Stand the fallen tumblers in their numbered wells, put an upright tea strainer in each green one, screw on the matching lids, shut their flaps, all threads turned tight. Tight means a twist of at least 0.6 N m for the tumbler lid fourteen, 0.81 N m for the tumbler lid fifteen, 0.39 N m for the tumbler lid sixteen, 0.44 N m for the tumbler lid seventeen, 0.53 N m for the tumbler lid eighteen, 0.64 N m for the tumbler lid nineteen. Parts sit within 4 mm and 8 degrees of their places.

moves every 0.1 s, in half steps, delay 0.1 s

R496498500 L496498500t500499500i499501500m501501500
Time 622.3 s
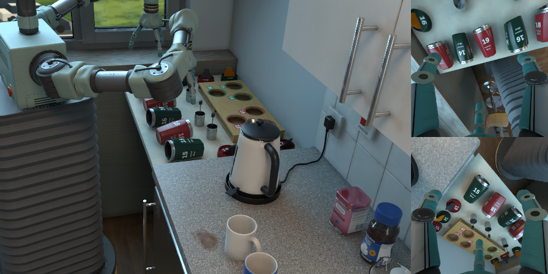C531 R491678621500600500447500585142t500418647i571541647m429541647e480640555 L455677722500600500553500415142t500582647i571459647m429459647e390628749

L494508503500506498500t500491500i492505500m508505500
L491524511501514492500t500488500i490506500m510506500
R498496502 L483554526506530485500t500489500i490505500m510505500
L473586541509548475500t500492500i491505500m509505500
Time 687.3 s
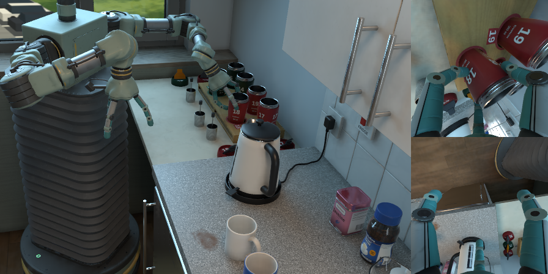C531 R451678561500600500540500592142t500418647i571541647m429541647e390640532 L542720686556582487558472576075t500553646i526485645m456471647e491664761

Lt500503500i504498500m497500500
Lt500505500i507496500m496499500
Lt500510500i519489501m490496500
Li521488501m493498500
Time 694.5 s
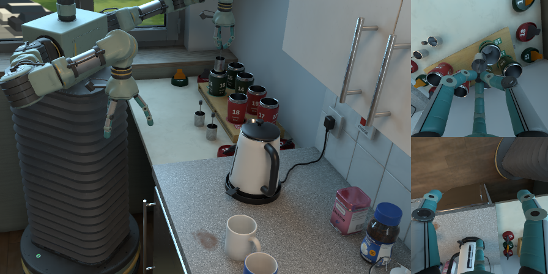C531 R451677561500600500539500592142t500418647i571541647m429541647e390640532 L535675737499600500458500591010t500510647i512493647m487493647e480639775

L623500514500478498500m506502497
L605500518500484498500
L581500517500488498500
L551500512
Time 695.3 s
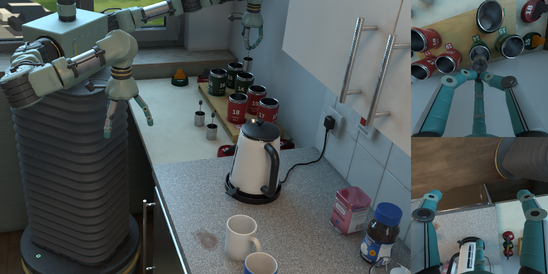C531 R450677561500600500540500592142t500418647i571541647m429541647e390640532 L558675740500600500446500584009t500510647i512493647m488492646e491635754

hold
hold
Lt500496499i494502497m504503498
L494498499
hold
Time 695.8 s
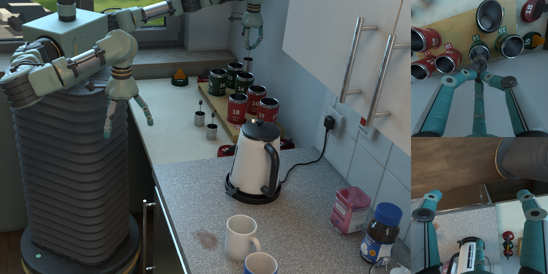C531 R451678561500600500540500592142t500418647i571541647m429541647e390640532 L559676740500600500446500584010t500510647i512493647m487492647e491635754

hold
L496496500
hold
hold
L496506500
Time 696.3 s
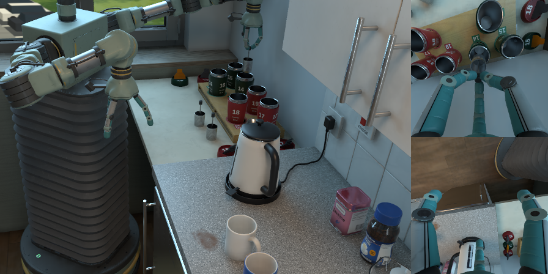C531 R450677561500600500539500592142t500418647i571541647m429541647e390640532 L558676740500600500446500584010t500510647i512493647m487492647e491635755

L496518500502500502500
L496538500
L496554500504500504500
L496572500504500504500
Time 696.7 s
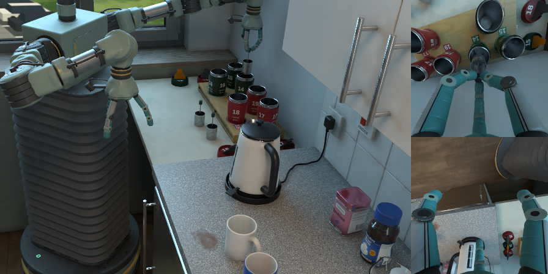C531 R450677561500600500540500592142t500418647i571541647m429541647e390640532 L558680740499600501446499584010t500510647i512493647m487492647e492639755

L496582500
L496590500
L496590502
L496580500
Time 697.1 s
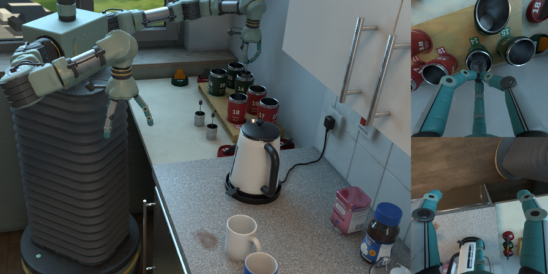C531 R451678561500600500540500592142t500418647i571541647m429541647e390640532 L558695740497600503446496584010t500510647i512493647m487492647e492648758

L496566500
L496548500
L496534500t500497498i496502498m504502498
L496520500t500499499i499501499m501501499
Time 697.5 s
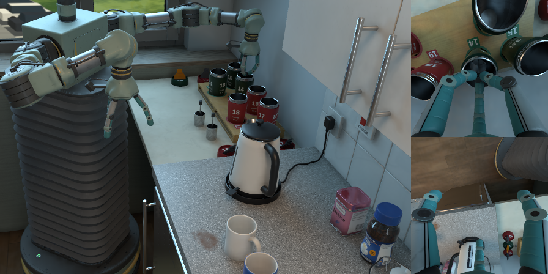C531 R451677561500600500540500592142t500418647i571541647m429541647e390640532 L558708740497600503446496584010t500510647i512493647m487492647e492654759

L498512500t500501500i501500500m499500500
L496504500t500502500i502499500m498499500
L496498500t500503500i503498500m497498500
L496492500t500504500i504498500m496497500
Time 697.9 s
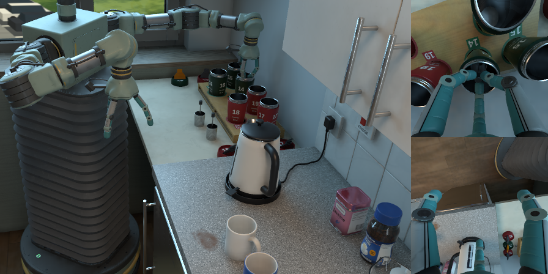C531 R450677561500600500540500592142t500418647i571541647m429541647e390640532 L558710740497600502446497584013t500512647i513492647m486492647e492655760

L498490500t500510500i508495500m491495500
L498490500i508495500m491495501
L496490500t500505499i506497500m491496500
L496490500
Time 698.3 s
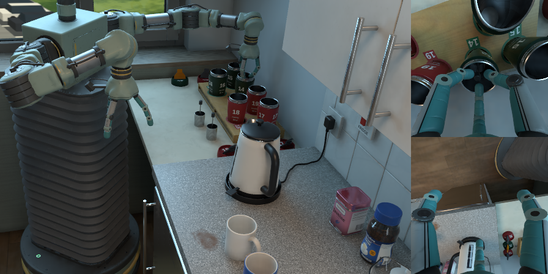C531 R450677561500600500540500592142t500418647i571541647m429541647e390640532 L558709740497600502446497584028t500521647i519488646m480488646e492654759

Li504499500m495498500
L498494500
Li502500500m498499501
Li501500501m499500501
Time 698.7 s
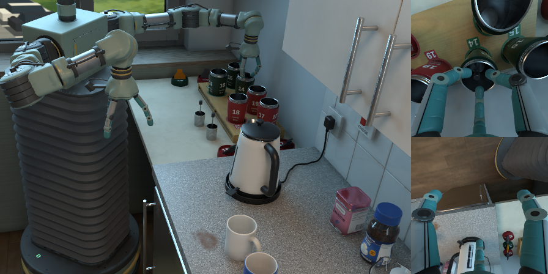C531 R450677561500600500540500592142t500418647i571541647m429541647e390640532 L558708740497600502446496584033t500521646i522488646m476486646e492654759

Li500500501m500500501
Lm500501501
Li499500501m501501501
Lt500496500i497502500m503501500
L500498496498500498500t500490500i489506500m510505500
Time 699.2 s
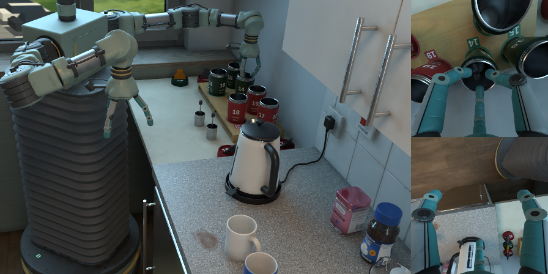C531 R450677561500600500539500592142t500418647i571541647m429541647e390640532 L558708740497600502446496584031t500520646i521488647m477488647e492654759

L505500494495500493500t500496500i489506499m511506499
L507504493t500495500i495503500m511506500
L504506496t500497500i495502499m505503499
L500508496t500499500i499501500m501500500
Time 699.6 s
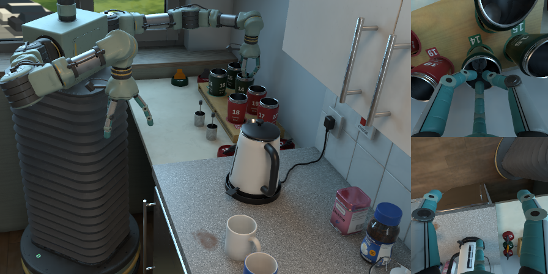C531 R450677561500600500540500592142t500418647i571541647m429541647e390640532 L560709739500600500446500584011t500513647i512493647m488494647e492655759

L496508500t500493497i490506495m508505495
L489510505t500487493i482511489m517509490
L485508510500506500500t500483490i478513484m521512485
L485506510500540500500t500490494i484508489m515508490
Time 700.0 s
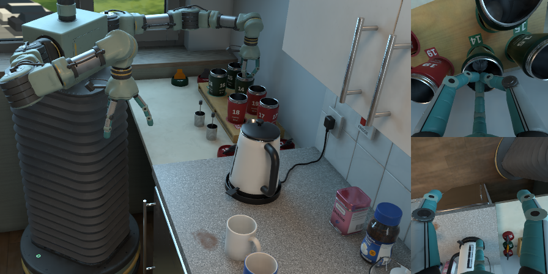C531 R450677561500600500540500592142t500418647i571541647m429541647e390640532 L559710739500600500447500585000t500508644i507497645m492496644e491656761

L489506509500576500500t500489494i483509489m516508490
L495506506500602500500i484509489
L498506504502604502500m515508490
L498502504502574502500t500490494i485509490
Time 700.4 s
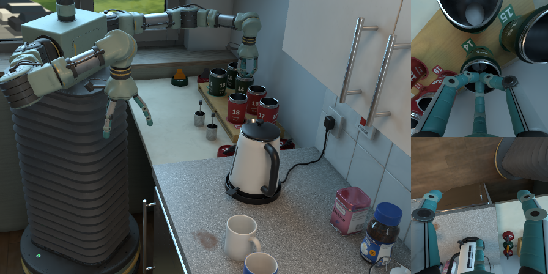C531 R450677561500600500540500592142t500418647i571541647m429541647e390640532 L558710740500600500496500600000t500508644i507496645m492496645e491655762

L498496502500538500500i485508490m514507490
L498490502500512500500t500495497i491505494m509504494
L498486502t500505500i502499499m499498499
L498484500t500511502i510494502m492494502
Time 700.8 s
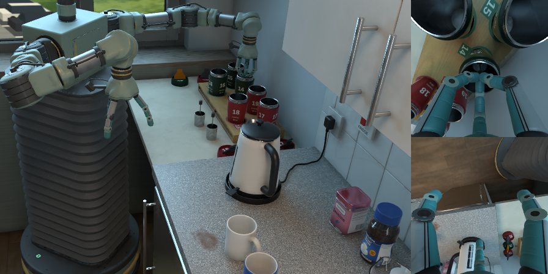C531 R451678561500600500539500592142t500418647i571541647m429541647e390640532 L558709741500600500513500599001t500509644i507497644m492496644e491654762

L498484498t500512503i511493503m490493503
Lt500508502m492495503
Lm496498501
L496496500i501499500
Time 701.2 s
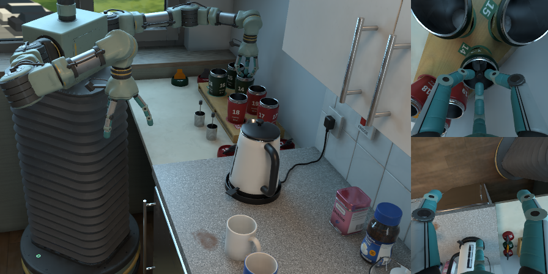C531 R450677561500600500540500592142t500418647i571541647m429541647e390640532 L558708740500600500513500599023t500520647i517490647m483490647e491653762

hold
hold
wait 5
L500498498t500495500i496503500m504502500
L502500496
